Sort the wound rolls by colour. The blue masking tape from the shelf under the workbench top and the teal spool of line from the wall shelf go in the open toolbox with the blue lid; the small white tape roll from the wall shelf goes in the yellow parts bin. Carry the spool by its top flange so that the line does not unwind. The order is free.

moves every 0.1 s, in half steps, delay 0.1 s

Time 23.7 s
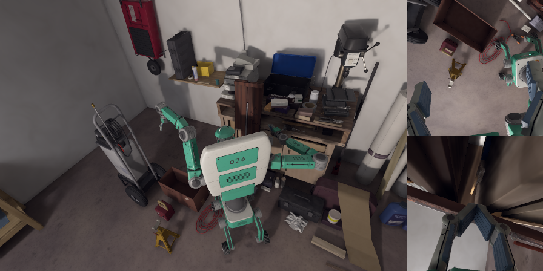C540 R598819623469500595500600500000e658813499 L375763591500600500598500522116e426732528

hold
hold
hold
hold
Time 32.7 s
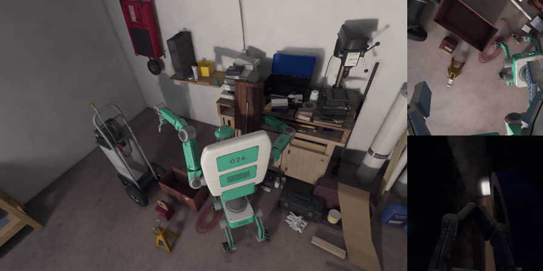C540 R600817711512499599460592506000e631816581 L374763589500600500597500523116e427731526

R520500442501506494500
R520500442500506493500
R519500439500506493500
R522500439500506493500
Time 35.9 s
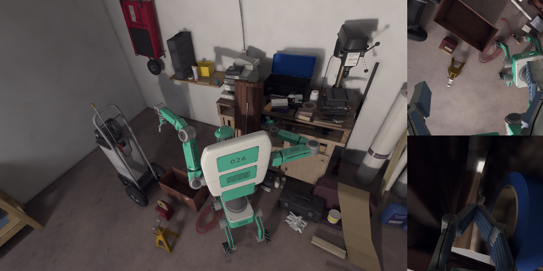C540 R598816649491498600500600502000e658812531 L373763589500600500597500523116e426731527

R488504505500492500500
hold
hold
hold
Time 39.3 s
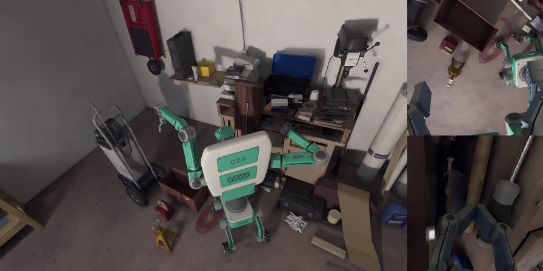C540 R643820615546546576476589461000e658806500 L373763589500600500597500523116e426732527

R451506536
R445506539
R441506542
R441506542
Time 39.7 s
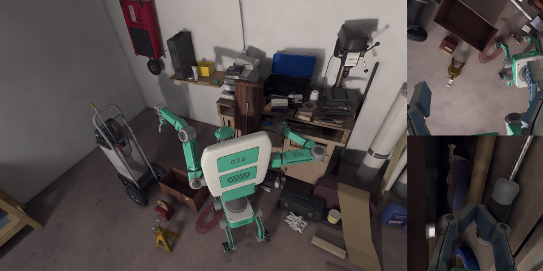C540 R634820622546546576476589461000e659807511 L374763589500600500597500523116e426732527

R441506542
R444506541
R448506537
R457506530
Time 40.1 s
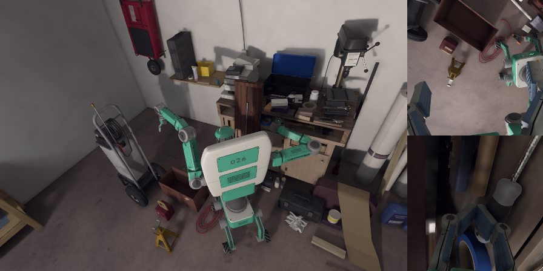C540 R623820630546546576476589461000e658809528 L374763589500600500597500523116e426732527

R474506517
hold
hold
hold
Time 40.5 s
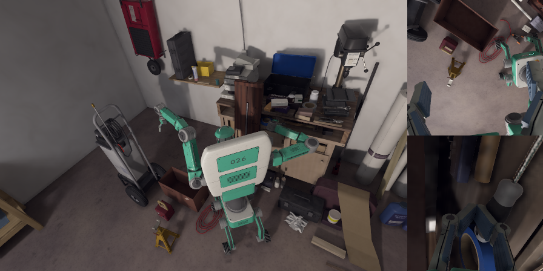C540 R619820632546546576476589461000e657810536 L374763589500600500597500523116e426732527

R493490496
R486474487496498502500
R475464476490494506500
R461468468483488509510
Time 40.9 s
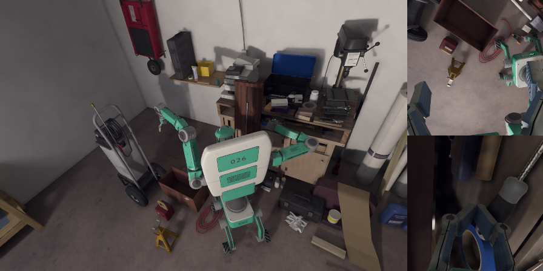C540 R618817631545548575475588458000e657810537 L374763589500600500597500523116e426732527

R453478473477484512508
R449486484474484513517
R450492499470486512500
R451496508470488512519
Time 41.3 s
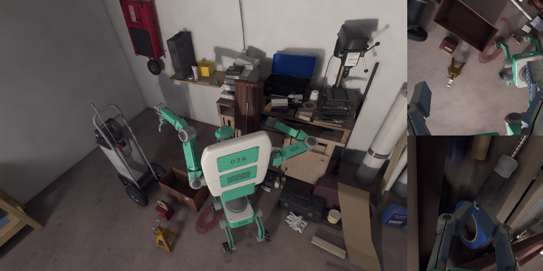C540 R608814627532564570474577442010e655809541 L374763589500600500597500523116e426732527

R452500514470488512500
R453500512471488511531e472498564
R455500510472488509500
R459500511473488510506
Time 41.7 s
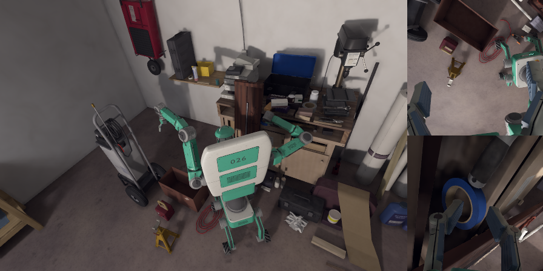C540 R599814630521580557474560424037e651808554 L374763589500600500597500523116e426732527

R467498509482490508500
R476498505487494506500
hold
R496496500497500501500
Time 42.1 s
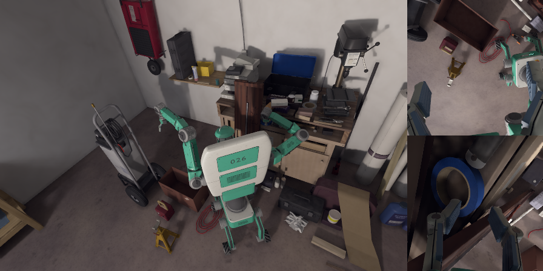C540 R593815632513588546476548416042e646807562 L374763589500600500597500523116e426732527

hold
hold
R499496497
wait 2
R499498497
hold
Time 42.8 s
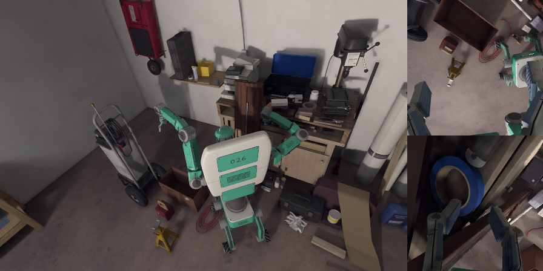C540 R593815632513588546476548416042e646807563 L374763589500600500597500523116e426732527

hold
hold
R501510505
R505524512
R507534516
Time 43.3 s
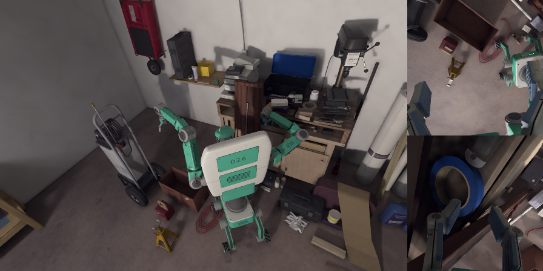C540 R593816632513588546476548416042e646807562 L374763589500600500597500523116e426732527

R507534516500498500500
R505530515
R504526514
R502514508
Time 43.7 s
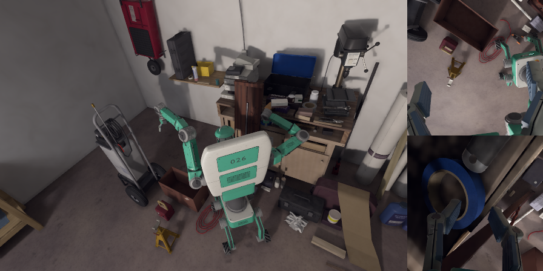C540 R595823636513588546476548415042e647809561 L374763589500600500597500523116e426732527

hold
hold
R498496496500500500460
R498496496500500500460
R498496499501500498460
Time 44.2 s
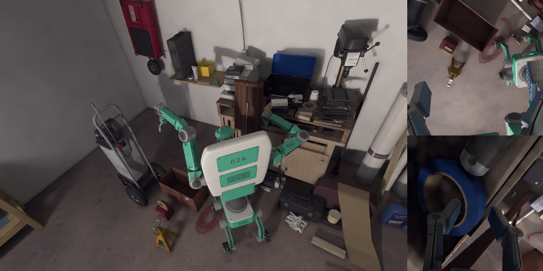C540 R595826637513588546476548415042e647809561 L374763589500600500597500523116e426732527

R498496499
R498496499500500500500
R499496497500500500467
hold
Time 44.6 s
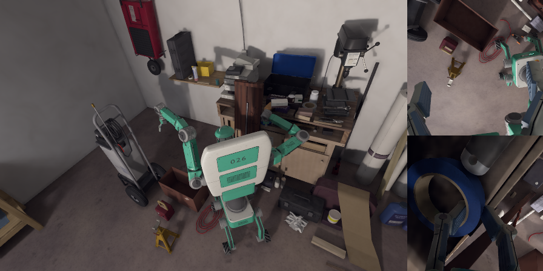C540 R595826637513588546477548415020e647809561 L374763589500600500597500523116e426732527

hold
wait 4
R497484494
R496470486
R493462480502500501500
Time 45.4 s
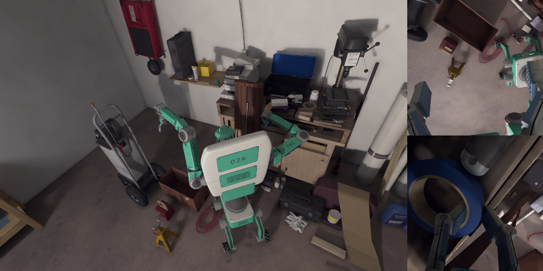C540 R595825637513588546477548415019e647809561 L374763589500600500597500523116e426732527

R495464474
R498474460
R501484447
R500490437
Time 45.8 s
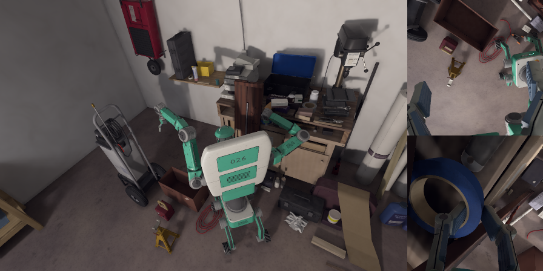C540 R594819631513588546476548416019e648808559 L374763589500600500597500523116e426732527

R498492432497500501500
R493492422492500502500
R490494413489500503500
R493494408489502503500
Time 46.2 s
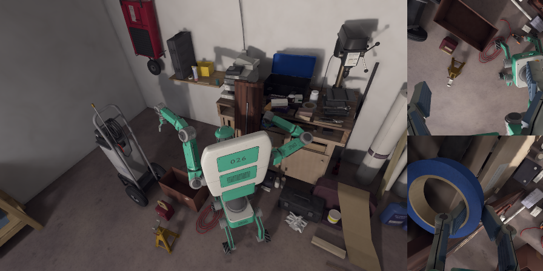C540 R594818618512589545476546415019e651807552 L374763589500600500597500523116e426732527

R504498405489504503500
R526502408489510503500
R549508413491516504500
R570514420493520505500
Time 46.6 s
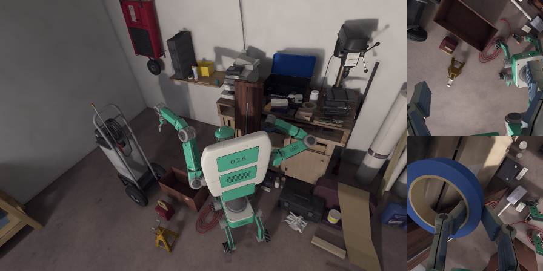C540 R595818599512592538472540413019e655807543 L373763589500600500597500523116e426732527

R583516426493522505500
R587516430493522505500e514522369
R586516432494522503500e501518371
R586516432495522501500e491510369
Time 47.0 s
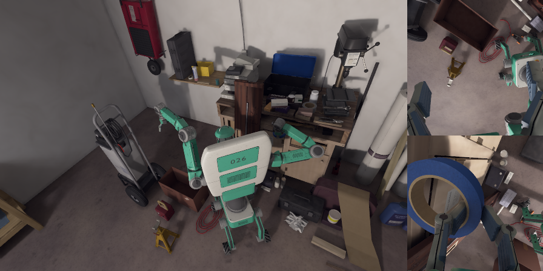C540 R611822584513594531458534416019e659812517 L374763589500600500597500523116e426732527

R586518432495524501500e480492359
R588514433495524501500e465466354
R588512433495526501500e457460368
R588510433495528501500e459484392
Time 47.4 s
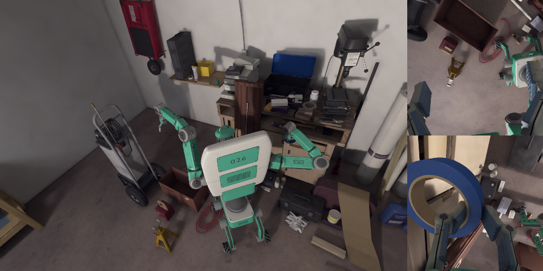C540 R630827570516596525444529422019e655811488 L374763589500600500597500523116e426732527

R589510434496530502500e461504420
R589510434496532502500
R589510434496534502500
R589508439497536501500
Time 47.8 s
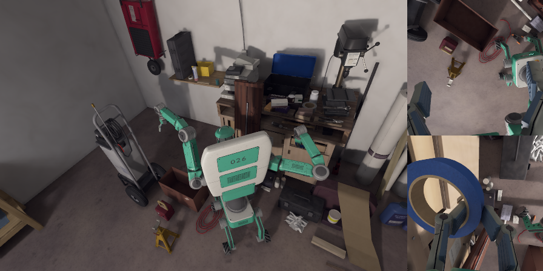C540 R648830556518597518428525435019e646810469 L374763589500600500597500523116e426732527

R591506440497538501500
R587502442499538502500
R583500444499538502500
R581500448500538500500
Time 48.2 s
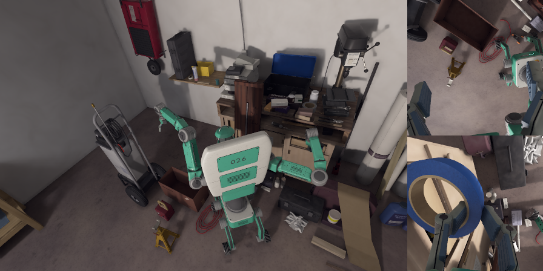C540 R667832544519598511413522456019e641811461 L374763589500600500597500523116e426732527

R579500451498538499500e493488492
R577498452498538499500e496484495
R573496455500538500500
R569492457500538500500
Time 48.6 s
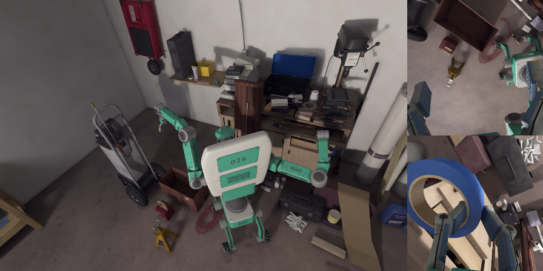C540 R684833533520598505404521481019e639809458 L374763589500600500597500523116e426732527

R568490459500538500500
R564488461498538499500
R561486464498540499500
R554482467498540499500
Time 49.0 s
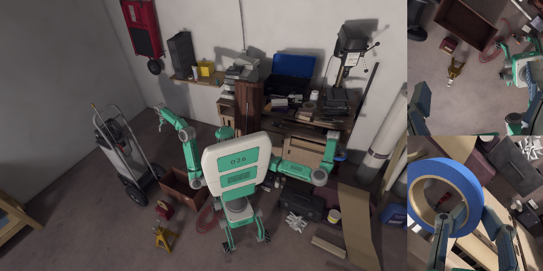C540 R698832524520598499402520507019e640806460 L374763589500600500597500523116e426732527

R553480468500538500500
R550478469501538498500
R550476469499538497500
R549476471499538497500
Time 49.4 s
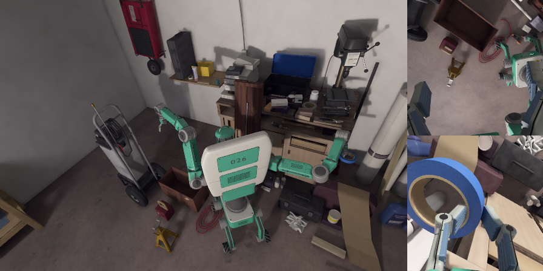C540 R710828517518598494408519534019e643803464 L374763589500600500597500523116e426732527

R548478470500538500500
R545478471500536500500
R542478471499532497500
R534482478499526497500
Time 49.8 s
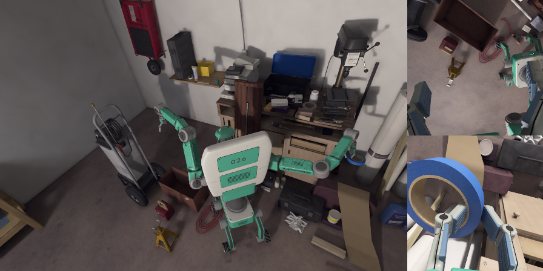C540 R720825511515598489420519558019e646798470 L374763589500600500597500523116e426732527

R525486485499518497500
R512490491498510499500
hold
R497496501
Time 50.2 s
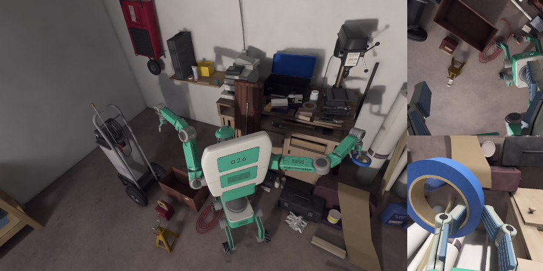C540 R726822507514598486430520568019e648796475 L374763589500600500597500523116e426732527

hold
hold
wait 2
R497496501
hold
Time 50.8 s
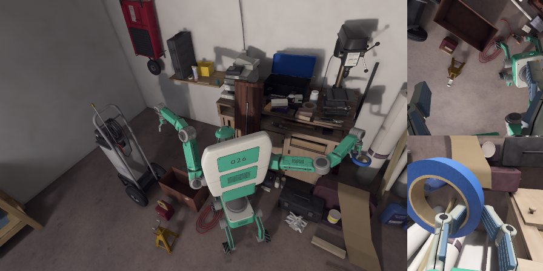C540 R726822507514598486430520568019e648796475 L374763589500600500597500523116e426732527

hold
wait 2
R498490499 L498492499
R498482499e500484500 L498484499e503486499
R497474498e500476500 L498478496e503476499
